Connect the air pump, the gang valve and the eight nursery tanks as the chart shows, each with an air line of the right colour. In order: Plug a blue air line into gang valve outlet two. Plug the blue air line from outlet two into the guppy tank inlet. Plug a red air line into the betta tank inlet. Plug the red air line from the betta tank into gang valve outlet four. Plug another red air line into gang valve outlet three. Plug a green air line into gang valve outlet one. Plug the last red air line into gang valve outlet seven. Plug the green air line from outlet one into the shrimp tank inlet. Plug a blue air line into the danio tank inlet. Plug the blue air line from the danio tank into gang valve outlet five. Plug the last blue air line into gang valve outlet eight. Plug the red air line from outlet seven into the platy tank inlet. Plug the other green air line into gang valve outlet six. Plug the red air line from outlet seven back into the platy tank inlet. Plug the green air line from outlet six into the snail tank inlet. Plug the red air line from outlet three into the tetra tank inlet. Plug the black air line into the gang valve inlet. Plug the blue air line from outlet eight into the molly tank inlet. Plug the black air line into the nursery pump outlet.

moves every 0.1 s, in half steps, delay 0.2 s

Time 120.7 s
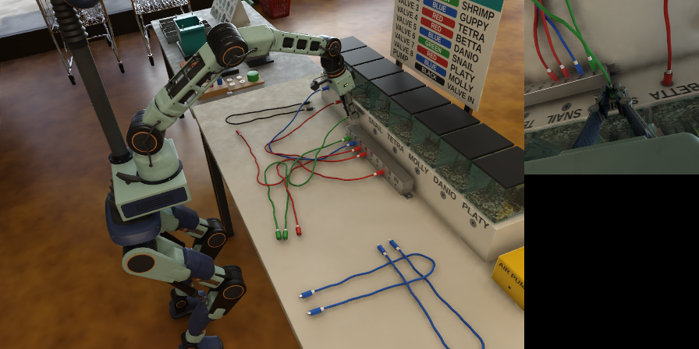C539 R559704580531595510469501595014e465611532

R503504500500500500500
hold
hold
hold
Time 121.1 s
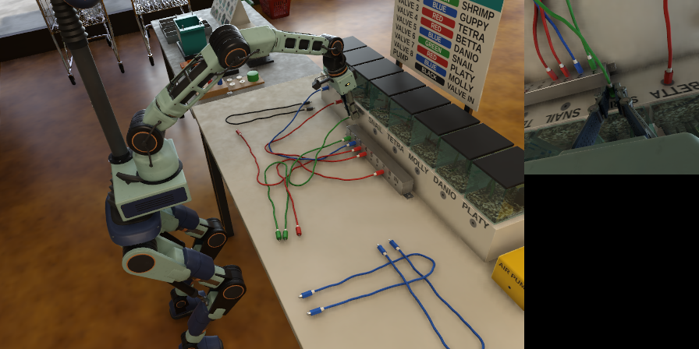C539 R559704581530595509469500595014e466612533

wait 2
R500502500
R500502500500500500510
R500502500500500500508
hold
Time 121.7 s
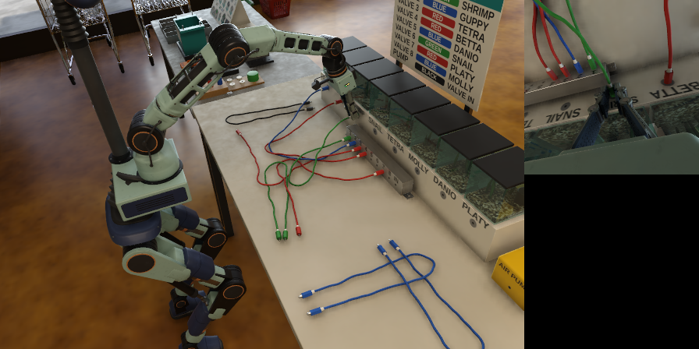C539 R559704581530595509469501595014e465612533

hold
R497496500
R490482497
R480464492
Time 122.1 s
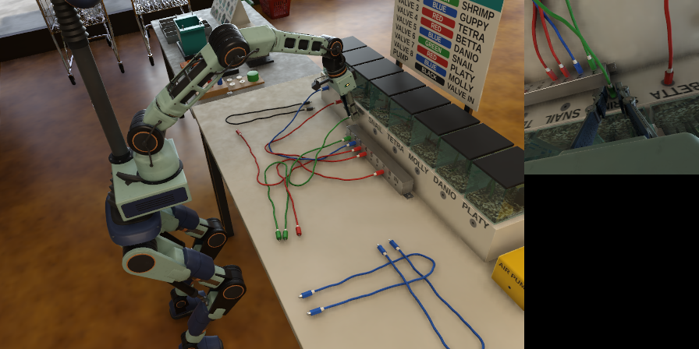C539 R559704581530595509469501595022e465612533

R454448484
R429442477
R410452471502500499500
R401468465502500499500
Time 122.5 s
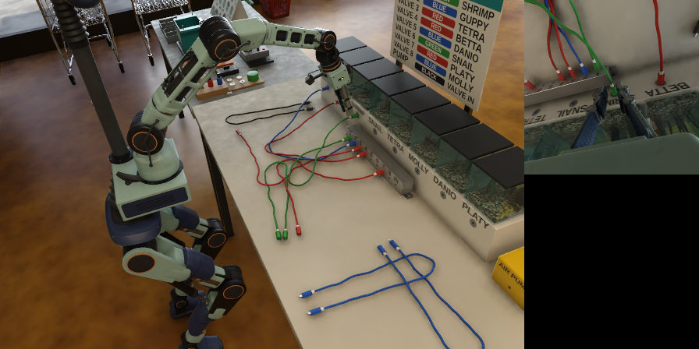C539 R552695578531595509469501595022e460605530

R400476463
R406478468500500500500
R431484476
R457490484
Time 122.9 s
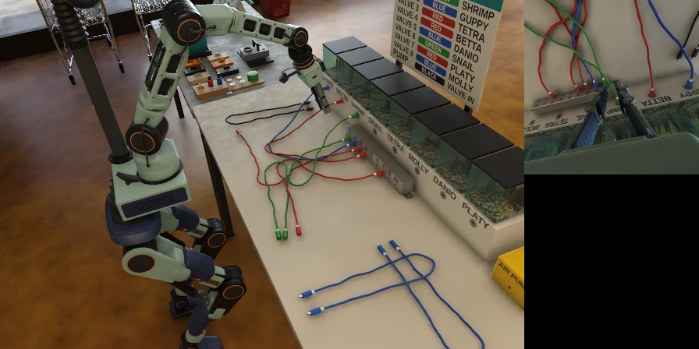C539 R531688571533594510469500595022e440590525

R483496493
R494500499
hold
hold
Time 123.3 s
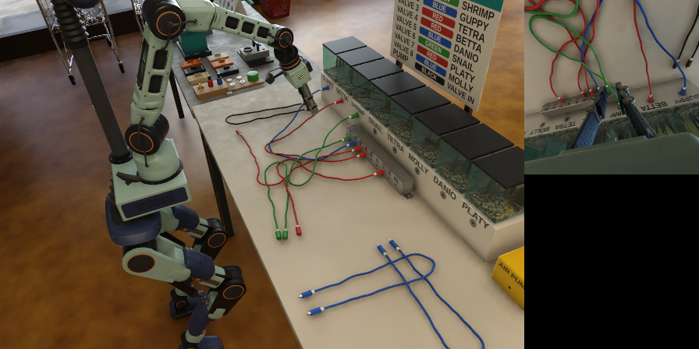C539 R523686568533594510469500595022e429584524

hold
B500498500
B500495500
B500491500
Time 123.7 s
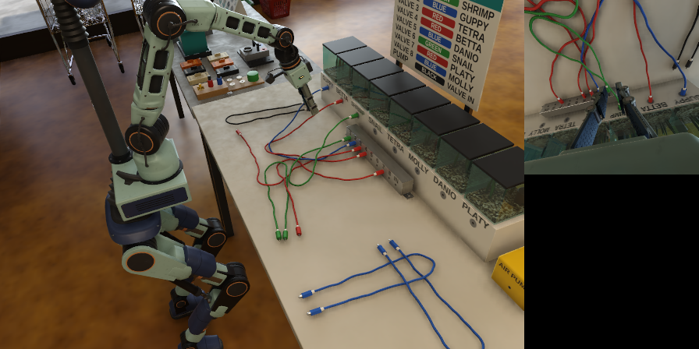C539 R523686568532594510469500595022e429585524

B500488500
B500484500
B500481500
B500478499
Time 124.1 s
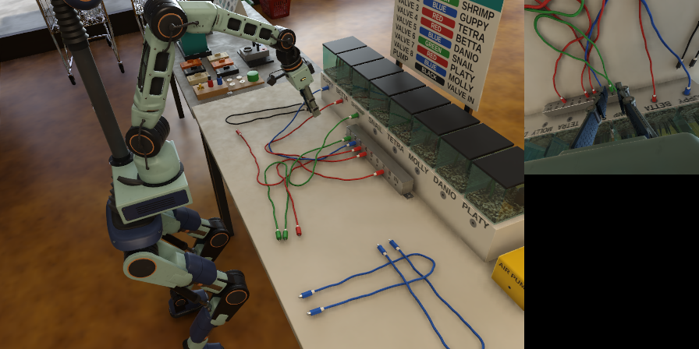C539 R524686565532594510469500595022e430585521

B501475499
B501472500
B501470500
B500468500
